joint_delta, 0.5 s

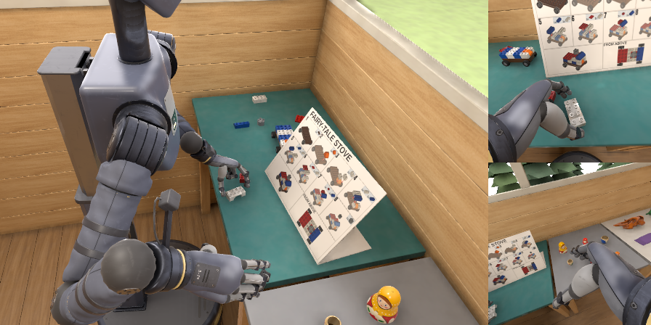R joints -29 38 88 130 -78 98 -142, 259 -441 1142, 30 64 -71, 90 -43 0, 96, tips 15 -12 123, 21 106 124, 4 106 125, -13 107 122, -28 104 102. L joints -10 34 -59 131 148 71 -73, 305 56 810, 23 -48 -85, -90 -43 0, 78, tips 15 0 125, 24 -93 126, 7 -93 125, -10 -40 66, -22 -39 60. Torso joints 732. Base. Camera 213 -822 1723, 10 74 -67, 99 -9 5

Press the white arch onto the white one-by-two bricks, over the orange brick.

Rt500500500 L498501499477493479515458t501467497i499517500m499517498r500500498l501500497 B500500500
